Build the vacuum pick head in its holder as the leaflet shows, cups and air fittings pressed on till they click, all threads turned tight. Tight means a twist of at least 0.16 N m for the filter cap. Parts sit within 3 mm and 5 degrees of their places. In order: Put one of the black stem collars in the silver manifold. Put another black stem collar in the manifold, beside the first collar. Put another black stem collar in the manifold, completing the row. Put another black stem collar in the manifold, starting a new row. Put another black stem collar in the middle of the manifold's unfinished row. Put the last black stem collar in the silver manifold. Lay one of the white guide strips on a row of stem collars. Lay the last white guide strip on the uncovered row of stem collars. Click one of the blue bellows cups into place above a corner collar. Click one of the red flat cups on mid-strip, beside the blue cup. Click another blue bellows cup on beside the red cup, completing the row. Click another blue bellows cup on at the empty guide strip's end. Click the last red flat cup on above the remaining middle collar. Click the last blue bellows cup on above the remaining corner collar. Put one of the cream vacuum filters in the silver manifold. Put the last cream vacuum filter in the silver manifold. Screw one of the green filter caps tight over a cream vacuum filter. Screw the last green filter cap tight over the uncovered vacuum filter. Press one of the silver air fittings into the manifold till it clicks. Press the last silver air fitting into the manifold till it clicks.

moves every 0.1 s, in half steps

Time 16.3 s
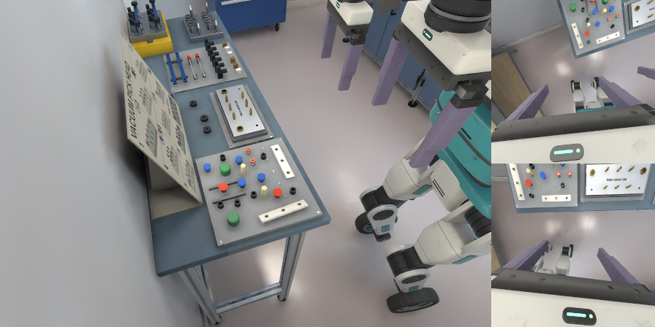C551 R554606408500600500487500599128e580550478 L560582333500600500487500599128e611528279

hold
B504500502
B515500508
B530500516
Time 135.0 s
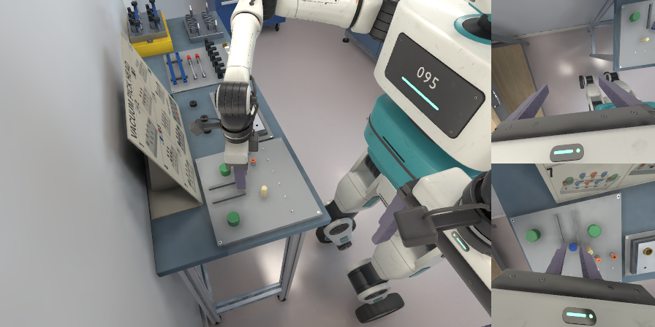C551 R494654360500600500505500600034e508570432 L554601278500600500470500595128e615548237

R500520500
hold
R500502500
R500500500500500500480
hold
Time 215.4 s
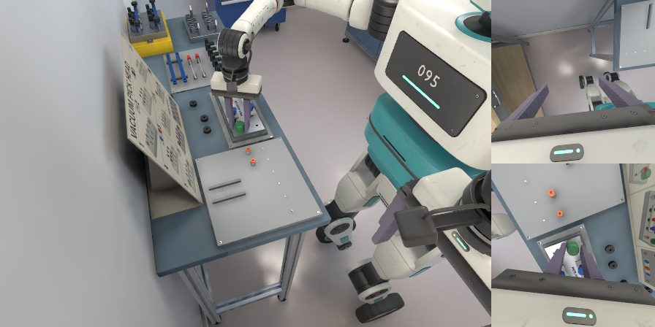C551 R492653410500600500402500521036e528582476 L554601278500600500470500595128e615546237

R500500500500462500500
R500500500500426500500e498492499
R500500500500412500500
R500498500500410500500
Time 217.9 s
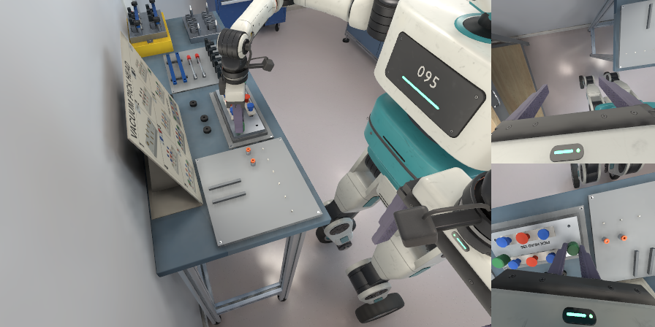C551 R492653410500600500486500401029e528581476 L554601278500600500470500595128e615547237

R500500500500608500500e500498500
R500500500500608500500
R500500500500608500500
R500500500500608500500
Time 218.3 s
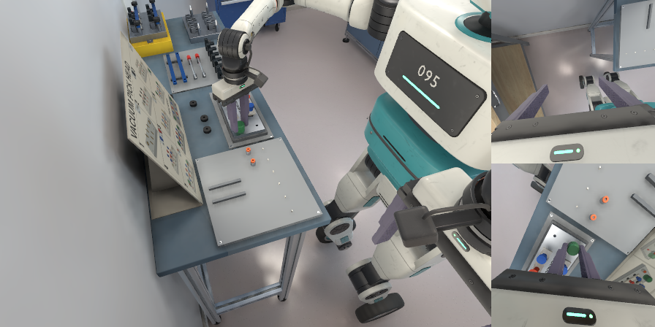C551 R492653410500600500424500434029e528581476 L554601278500600500470500595128e615547237

R500500500500602500500e497496497
R501500498500564500500
R501500498500524500500
hold
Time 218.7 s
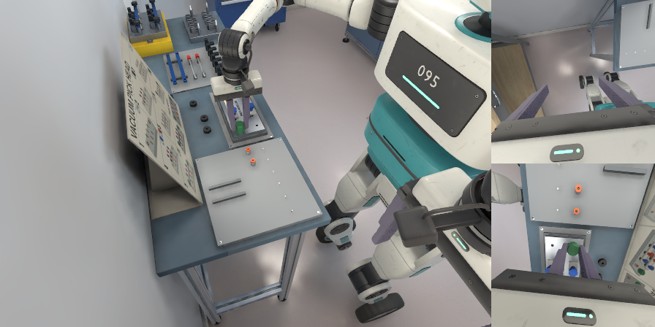C551 R492653410500600500403500477029e528581476 L553601278500600500470500595128e615547237

R500500500
R500500500500504500500
R500500500500516500500
R500500500500528500500
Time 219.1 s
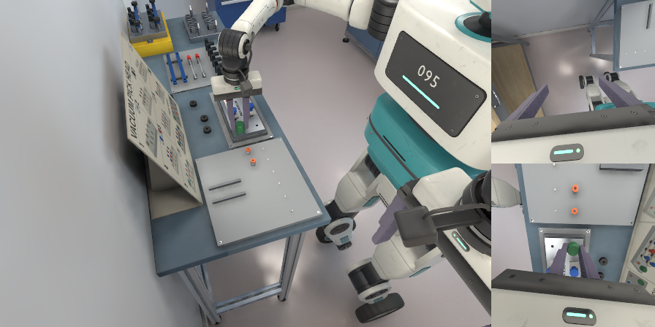C551 R492653410500600500401500484029e528581476 L554601278500600500470500595128e615547237

R500500500500522500500
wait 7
R499500502500502500510
R499500502500502500507
hold
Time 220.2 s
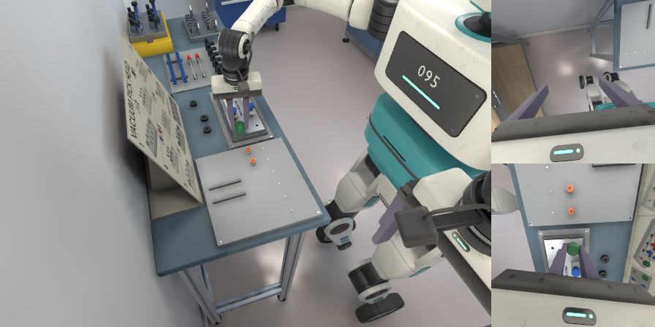C551 R492653410500600500400500490029e528581476 L554601278500600500470500595128e615547237

hold
hold
hold
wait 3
R500492500
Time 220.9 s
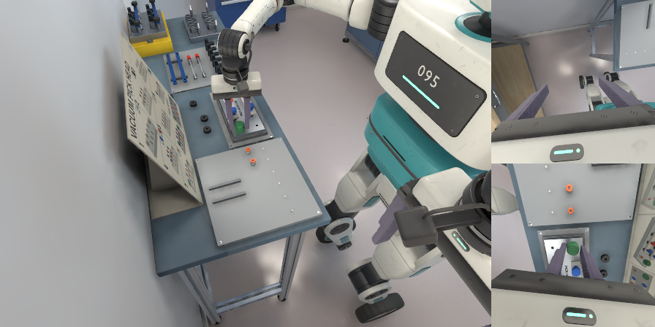C551 R492653410500600500400500491036e528581476 L554601278500600500470500595128e615547237

R500484500
R500476500
R500470500500494500489
R501464498500460500500
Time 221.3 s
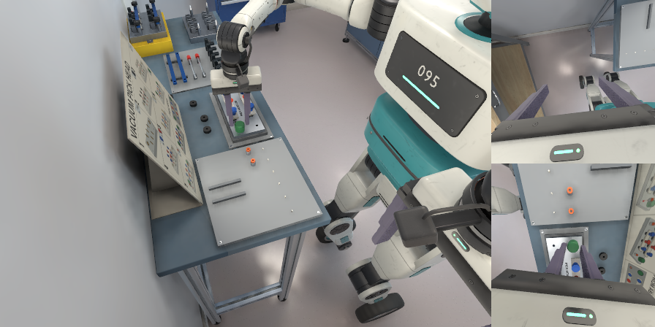C551 R492648410500600500401500489036e528580476 L554601278500600500470500595128e615547237

R503462495500424500500
R506464483500408500500
R509470471500404500500e484486482
R511486461500404500500e479488475 Le496506498
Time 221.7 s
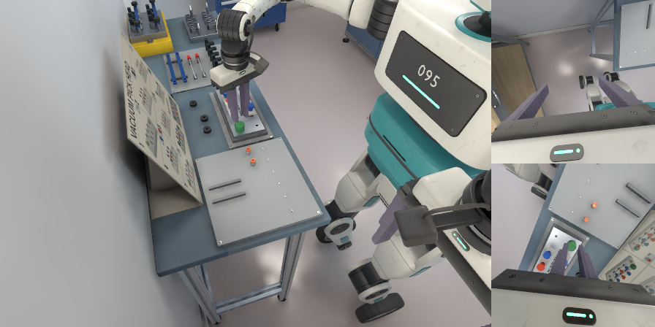C551 R493641407500600500427500432025e526577474 L554600278500600500470500595128e615546237

R514504456500404500500
R514514456500404500500
R513518458500404500500
R511520461500404500500
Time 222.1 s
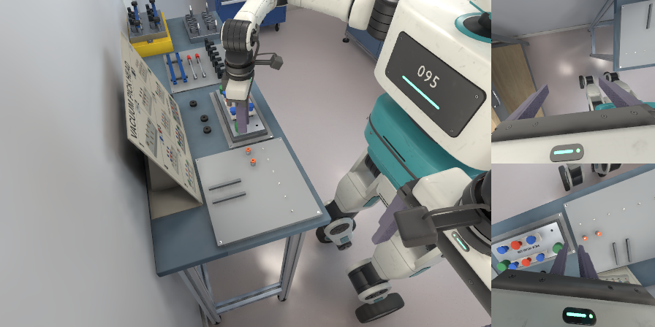C551 R496643397500600500492500400025e521578468 L554601278500600500470500595128e615547237

R509520467500404500500
R508520473500404500500e488504483
R507516479498404499500e491502485
R506510483498404499500e493500490
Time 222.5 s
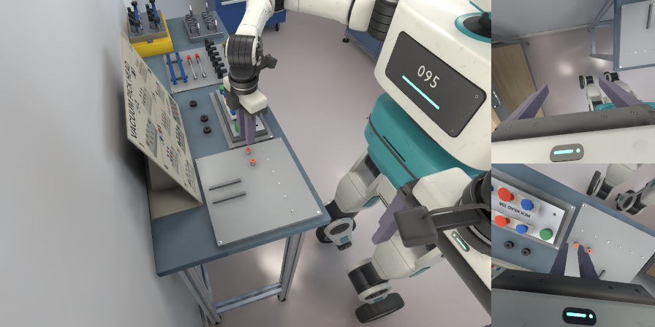C551 R498647391500600500561500421025e518579463 L554601278500600500470500595128e615547237

R503508488500410500500
R501504494500444500500
R501502498
hold
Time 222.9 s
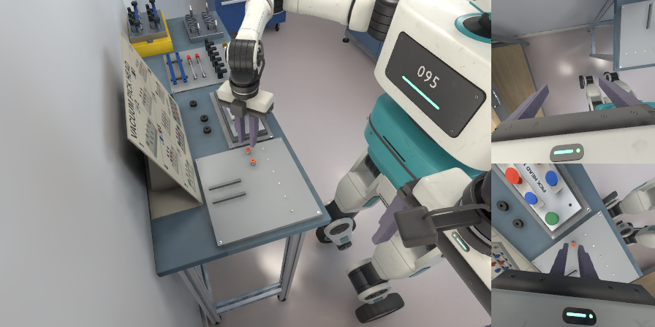C551 R498648389500600500589500454025e517580462 L554601278500600500470500595128e615547237

hold
R500514500
R500528500
R500538500
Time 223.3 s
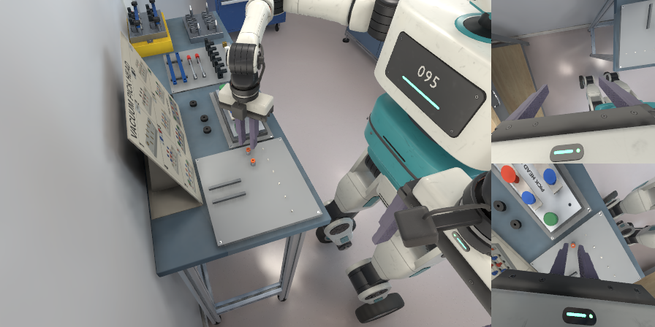C551 R498651389500600500588500453025e517581462 L554601278500600500470500595128e615547237

R500538500
R500532500499500502500
R500524500
hold
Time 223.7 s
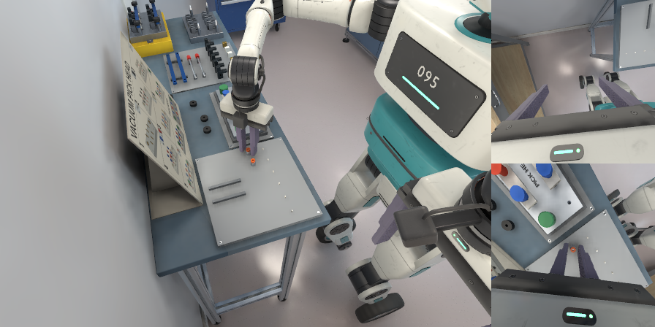C551 R498658389500600500588500453025e517584462 L554601278500600500470500595128e615547237

hold
R500500500
R500500500500500500475
hold
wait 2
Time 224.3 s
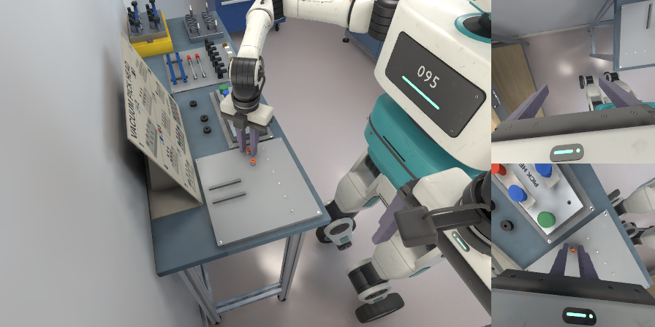C551 R498659389500600500588500453025e517584462 L554601278500600500470500595128e615547237

hold
hold
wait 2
R500476500
R500450500
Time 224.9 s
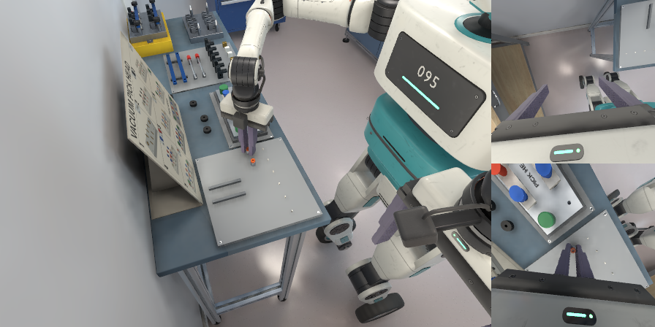C551 R498657389500600500588500453014e517583462 L553601278500600500470500595128e615547237

R500426500
R499412506500496500500
R496424538501474498500
R494448570501450498500
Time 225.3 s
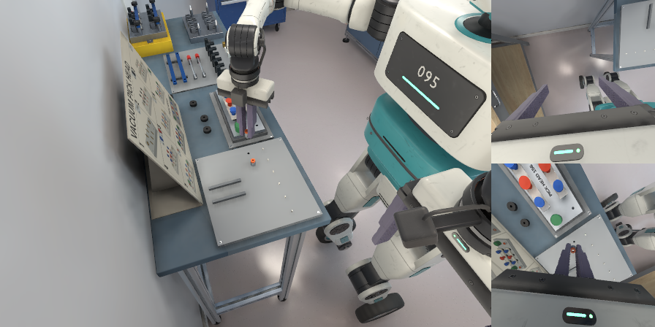C551 R498640393500600500592500461014e519577465 L554601278500600500470500595128e615547237

R491474592500440500500
R488492602500438500500e558496566
R489500605503438499500e561500563
R487500604503438499500e562502557
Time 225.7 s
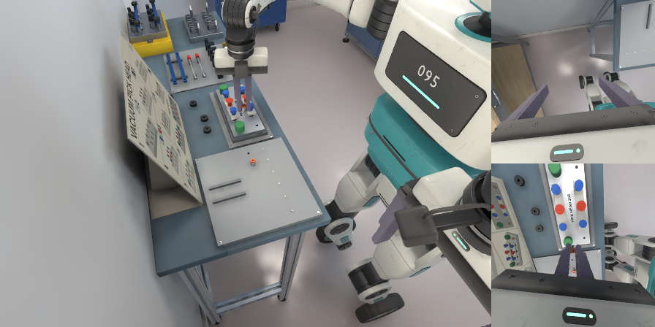C551 R496636414500600499600500506014e532577480 L554601278500600500470500595128e615547237

R487500604502438501500
R487500604502438501500
R489502605502438501500
R489502605500436500500
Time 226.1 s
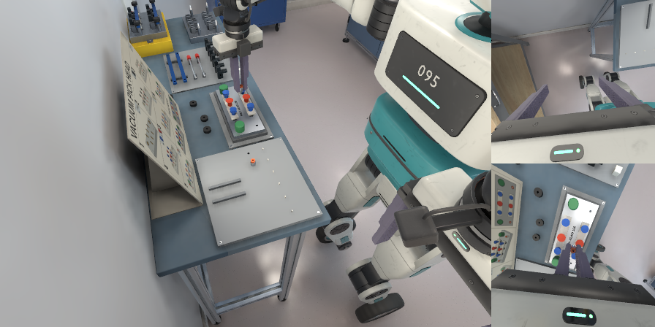C551 R493636437500600499586501551014e546578490 L554601278500600500470500595128e615547237

R487502604500436500500
R487508600502438501500
R490536575504438502500
R494564548502442501500
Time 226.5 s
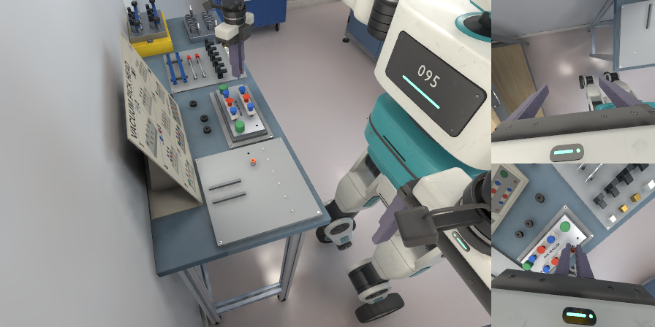C551 R491640458500600499553501585014e556578495 L554601278500600500470500595128e615547237

R496566522502464501500
R499550506502488501500
R501526498
hold
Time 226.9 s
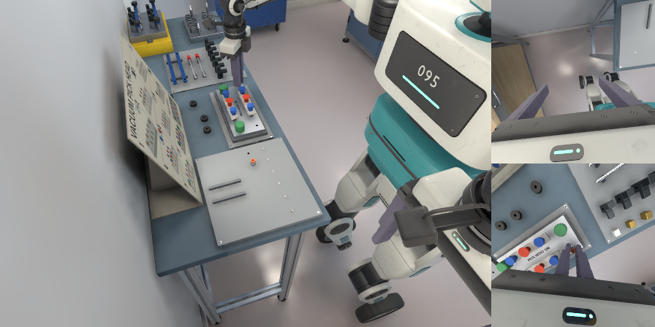C551 R490651461500600500539500592014e557579495 L554601278500600500470500595128e615547237

hold
hold
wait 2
R500502500
R500506500
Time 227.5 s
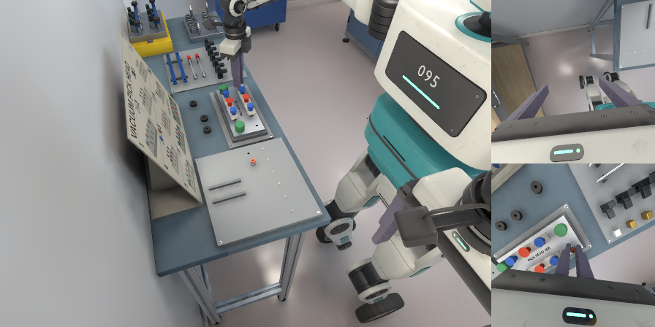C551 R490651461500600500539500592014e557579495 L554601278500600500470500595128e615547237

R500508500
R500510500
R500512500
R500512500
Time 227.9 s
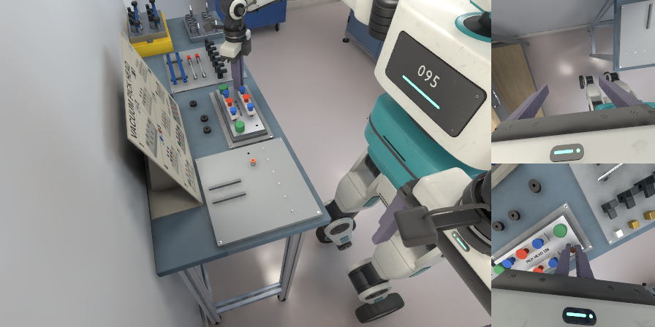C551 R490654461500600500539500592014e557579495 L554601278500600500470500595128e615547237

hold
R500502500
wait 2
R500500500500498500510
hold
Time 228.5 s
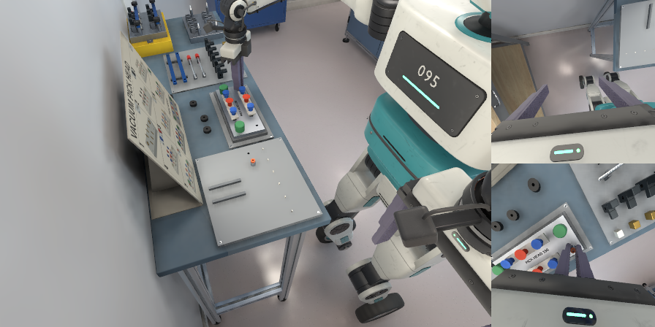C551 R490654461500600500539500592014e557579495 L554601278500600500470500595128e615547237

hold
hold
hold
hold
